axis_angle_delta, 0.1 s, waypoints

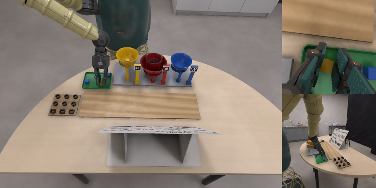R 540 -91 41, 41 -7 -91, -17 -99 -1, 21. Camera 1191 101 827, -58 3 -81, 0 100 4

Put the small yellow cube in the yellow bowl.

position: 0.0 0.0 0.6; rotation: -0.14 0.68 0.72 0.8; gripper: 0.0
